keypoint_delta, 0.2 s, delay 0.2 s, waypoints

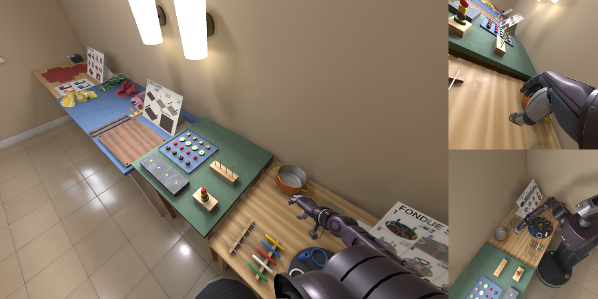R 295 679 285, -13 98 17, -33 -21 92, 45, tips 13 10 105, 18 68 105, 3 68 105, -10 68 102, -23 70 91. Base. Head -17 47. Camera 823, 0 73 68, 100 0 0

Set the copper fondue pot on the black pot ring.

R501500499498499504501500496t500500500i500500500m500500500r500500500l500500500 B501505527
